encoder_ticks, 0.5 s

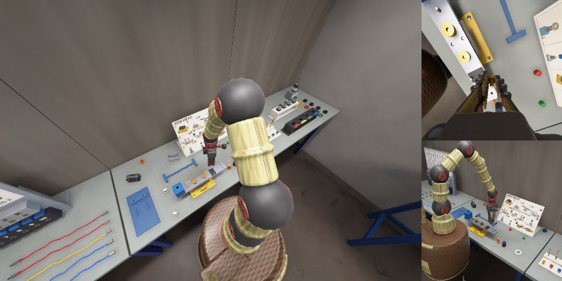R joints 16 4 40 110 -1 26 -82, 438 -117 992, 0 -1 -100, 92 -40 0, 16. Torso joints 337. Base. Camera 40 148 1822, 52 -34 -78, -55 -84 0
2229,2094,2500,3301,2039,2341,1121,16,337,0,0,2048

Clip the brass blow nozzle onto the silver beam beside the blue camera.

1987,2024,2506,3378,2046,2329,994,7,337,0,0,2048
